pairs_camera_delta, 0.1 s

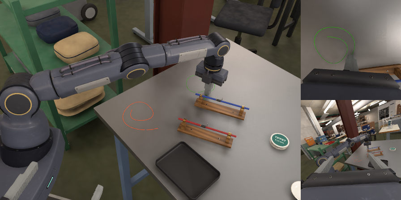R -147 141 475, 24 -62 74, 94 33 -4, 110. L 230 -35 1111, 1 69 72, 80 43 -42, 0. Camera 1595, 0 -70 -71

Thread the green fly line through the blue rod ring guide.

R: position x=+0 y=+0 z=+0 | L: position x=+0 y=-3 z=-3 rotation rx=+0.0 ry=-0.6 rz=-0.8 grip=+1
